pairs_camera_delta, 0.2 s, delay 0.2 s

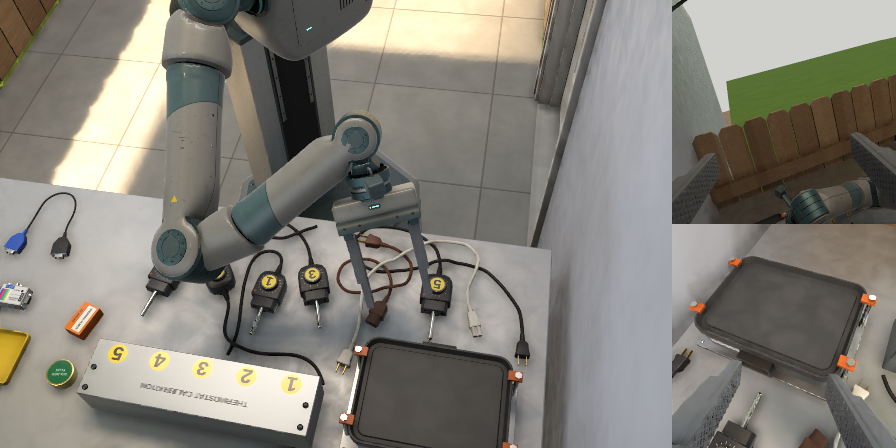R 99 109 1118, 26 94 24, -96 23 13, 82. L 121 -456 963, -45 79 -42, -87 -28 40, 128. Camera 1133, -8 -57 -82

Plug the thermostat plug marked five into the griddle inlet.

R: position x=+50 y=-19 z=+48 rotation rx=+8.7 ry=+1.2 rz=+12.9 grip=-8 | L: position x=-1 y=+0 z=+0 rotation rx=+0.0 ry=+0.1 rz=+0.0
